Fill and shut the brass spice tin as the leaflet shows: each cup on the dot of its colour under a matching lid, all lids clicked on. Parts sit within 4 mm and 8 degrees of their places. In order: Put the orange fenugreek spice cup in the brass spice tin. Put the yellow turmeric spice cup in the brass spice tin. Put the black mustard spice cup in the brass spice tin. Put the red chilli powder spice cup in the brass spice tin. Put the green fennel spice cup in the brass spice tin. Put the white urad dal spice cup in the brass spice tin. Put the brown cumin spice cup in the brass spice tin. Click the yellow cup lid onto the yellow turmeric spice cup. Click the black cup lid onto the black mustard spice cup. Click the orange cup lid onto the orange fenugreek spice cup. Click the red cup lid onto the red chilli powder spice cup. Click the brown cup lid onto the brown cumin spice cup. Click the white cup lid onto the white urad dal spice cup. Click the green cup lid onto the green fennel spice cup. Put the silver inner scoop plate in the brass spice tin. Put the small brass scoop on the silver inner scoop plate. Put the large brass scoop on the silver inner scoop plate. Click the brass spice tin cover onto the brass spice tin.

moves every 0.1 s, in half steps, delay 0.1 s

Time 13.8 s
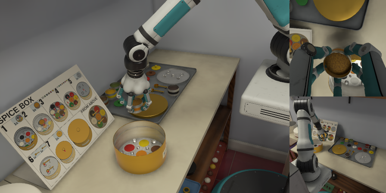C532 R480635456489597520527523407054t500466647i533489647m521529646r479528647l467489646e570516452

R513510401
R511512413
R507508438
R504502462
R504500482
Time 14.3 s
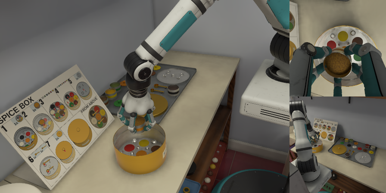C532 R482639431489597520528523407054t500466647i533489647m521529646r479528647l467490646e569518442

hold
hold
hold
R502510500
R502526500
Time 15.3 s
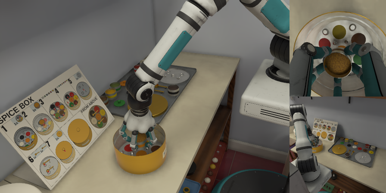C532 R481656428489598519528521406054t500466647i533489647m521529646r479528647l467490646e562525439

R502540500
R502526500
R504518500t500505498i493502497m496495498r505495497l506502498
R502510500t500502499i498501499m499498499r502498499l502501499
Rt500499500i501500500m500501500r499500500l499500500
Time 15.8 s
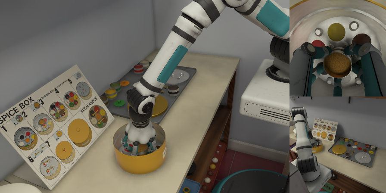C532 R481666428490598519528521406054t500466647i533489646m521529646r479529646l467490646e556531437

Rr499500500
R504498500t500499500m500501500r499501500l499500500
Rt500499500i501500500l499500500
Rt500497500i503499500m502502500r498503500l497499500
Rt500493500i507498500m504505500r497505500l494498500
Ri505498500r497504500
Rm502503500
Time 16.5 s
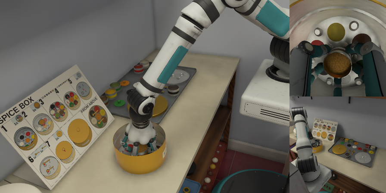C532 R481666427489598519528521406065t500460647i539488647m524533647r476533647l462488647e556532437

Rt500499500m500499500
Rm499499500
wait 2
R502486500
R502470500t500503500i498501500m499498500r501498500l502500500
R502448500t500506500i495502500m497496500r503496500l505501500
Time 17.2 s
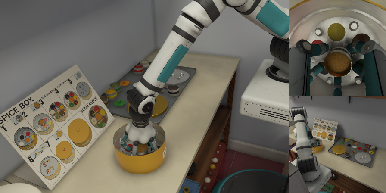C532 R481664427490598519528521406069t500458647i540487647m525534647r475534647l460487647e557531437

R502428502t500509500i491503500m495493500r505493500l508502500
R501418510t500511500i489503500m494491500r507491500l510503500
R502418522502500502500t500511500i489503500m493490500r507490500l511504500
R499432548502498504500t500511500i488504500m493490500r507490500l512504500
R496450572501498506500t500511500i488504500m493490500r507490500l512504500
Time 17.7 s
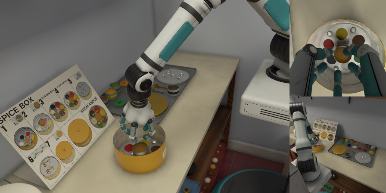C532 R481645431488597519528522407043t500472647i529491647m518524647r482524647l471491647e565522441

R494468590503498508500t500506500i494502500m497495500r504495500l505502500
R494478598505498509500t500505499i495502499m497495499r504495499l505502499
R489484601505496509500t500503498i495502498m497496498r503496498l504501498
R483490601505496509500t500506497i491503496m495493496r505493496l509503496
R480496598503498508500t500501500i499500500m499499500r501499500l502500500
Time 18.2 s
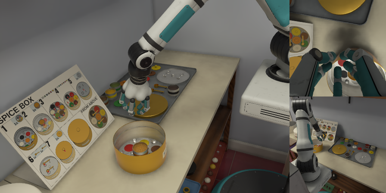C532 R478638457480596522529527408022t500481646i518494646m512515646r489515646l481494646e571516451

R474502598503498510500t500501500i498500499m499499499r501498499l502500499
R466508595505496511500t500503499i496501498m497497498r503496498l504501498
R462512591505496511500t500498501i502499501m501502501r499502501l498500501
R458516590505498511500
R456518590505498511500l496499503
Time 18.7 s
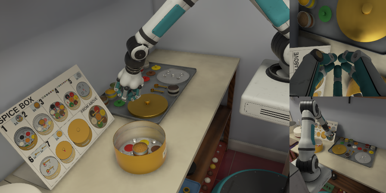C532 R468641483471593524529532410016t500483645i514495645m509513644r491512645l485495645e567518461

R454518588503496510500
R454518588503496510500
R454518588505498511500m500500501
R457518586505498511500
R459516580503498508500
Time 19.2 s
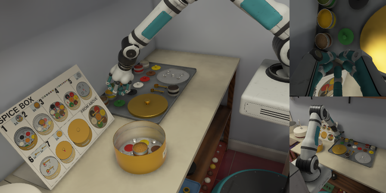C532 R455646508463589526528537412022t500481647i517494646m511516646r489515646l481494647e558528472

R464514571503498508500
R475510550503498506500
R485504531502498504500
hold
R502498504
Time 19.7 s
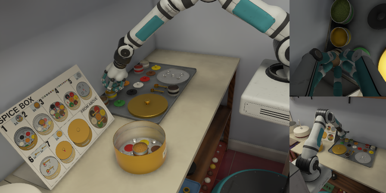C532 R447650522458587527528540413022t500481647i517494646m511515647r489515646l482494647e553536480

hold
hold
R505508509
R506520521
R508534535
R509544543
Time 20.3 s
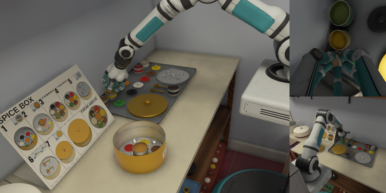C532 R447651524458587527528540413022t500481647i517494646m511515647r489515646l482494647e552538481

R509546533
R506538517
R503526506
R504520500
R502510500
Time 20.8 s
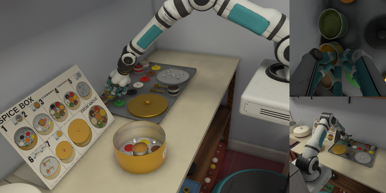C532 R448663531458587527528540413022t500481647i517494646m511515647r489515646l482494647e549545486

hold
hold
Rt500502500i499501501m499498500r500499501l502501500
Rt500505500i496502501m497495500r502497501l505502500
Ri496502500
Rt500505500i494502500m496495500r504495500l506502500
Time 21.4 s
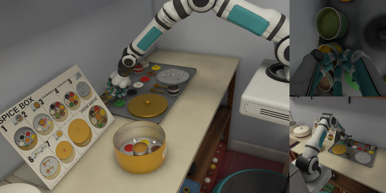C532 R448665531458587527528540413018t500483647i517495648m510513647r490514647l483494648e549546486

Rt500501500i498500499m496495500r501499499l507502499
Rm496495500l508503499
Rm496494500l509503498
Rm496494501l510503497
R504504500m499498499l512504500
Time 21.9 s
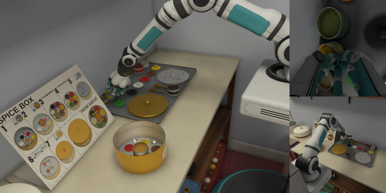C532 R448664531457586527528541413011t500485647i517496648m506507649r491513647l486495650e549546486

Rt500504498i493501497m495494495r502496498l509504495
Rt500508496i490503495m493491491r505493496l510506492
Ri488503494m493491492r505492495l510507490
Ri488503494r505493496l511507491
Rt500507496i488503493m496493495r507493495l512508491
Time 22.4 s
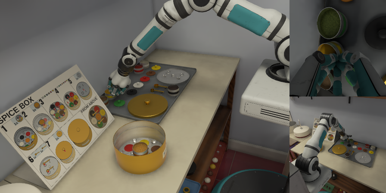C532 R448664531458587527528540413005t500486646i514496647m503504646r491510645l490495648e549545486

R502502502
Ri488502494m496494496
R502500502
R504492500
R504482500
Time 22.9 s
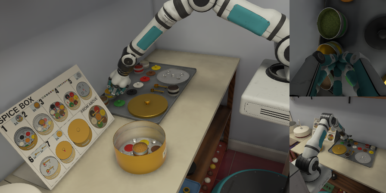C532 R448664531458587527528540413005t500487646i514497646m503504646r492511645l491495648e549545486

R502458500
R502436500
R505420494500502502500i490502494m496492495r505492495l510508493
R508416483500506500500
R515428457498514498500
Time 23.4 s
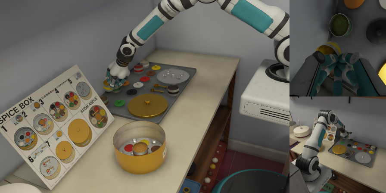C532 R449649530458587527527540413004t500488645i513497646m503504646r493511645l491496647e553538484

R521446434498522498500
R527464414496528496500
R532474405496534496500
R533480401496534496500
R533480399494534495500
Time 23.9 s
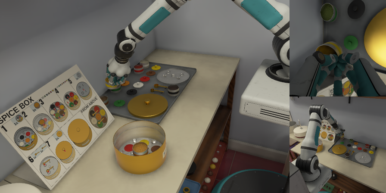C532 R455638509468588534505538408004t500488645i513497646m503504646r493511645l491496647e559527472

R533480401494534495500
R533482401494534495500
R533484399494534497500
R533486399494534497500
R535490399494534497500
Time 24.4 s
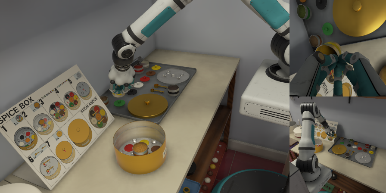C532 R464633482482591538477534409004t500488645i513497646m503504646r493511645l491496647e562522459

R535496399494536497500
R537498399492536497500t500506497l510509493
R537502401492534497500
R537506401494534499500
R537508401494534499500
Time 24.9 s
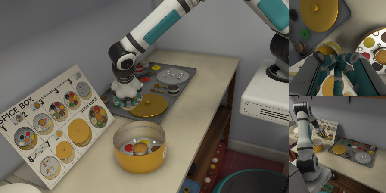C532 R474633454496593537448530420004t500488645i513497646m503504646r493511645l491496647e563522448

R536510409494532499500
R532510423494528499500
R524508444494520499500
R516504467496512500500
R507502487
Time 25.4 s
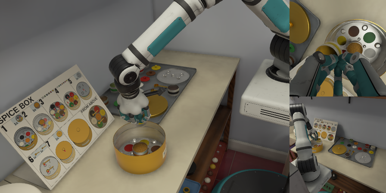C532 R482636433505594533430527434004t500488645i513497646m503504646r493511645l491496647e563524440

hold
hold
hold
R504508500l509510493
R504520502498500500500
R504538504m494491493l512504492
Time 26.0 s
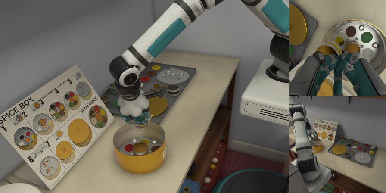C532 R482637432506595532429526435004t500488645i513497646m503504646r493511645l491497647e562525439

R503554508498500500500
R505558513
R504552517498500502500
R505544513
R506538505m494492494l512506493
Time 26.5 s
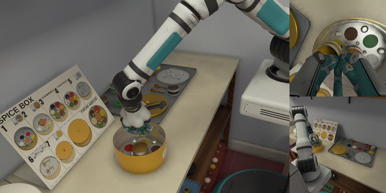C532 R483651435506595530429525434004t500488645i512497646m503504646r493511645l491496647e557530439

R504532500
R502524500
R502518500
R502514500t500504498i493502496m496493495r504494496l509505494
Rt500501499i498501499m499498499r501498499l503502498
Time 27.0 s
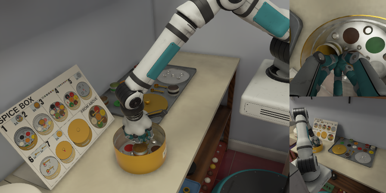C532 R483660436506595530429525434004t500488645i512497646m503504646r493511645l491496647e554534438

R504500500t500499500i501500500m500501500r499500500l499500500
R504500500r499501500
Rt500499500i501500500m501501500
Rm502502500r500501499l500500499
Rt500497499i502499499m503504500r499502499l498500499
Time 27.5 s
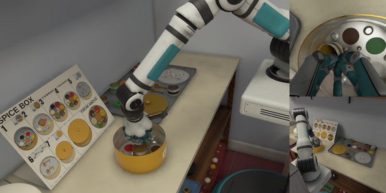C532 R483661436506595530429525434007t500486646i514496646m503505646r491512646l489495648e554534438

Rt500498500m504505501r499502500l496499499
Rm504505501r500501500
Rm504505502r501500500
Rt500501500m504505503r501499500l499500500
Rm504505503
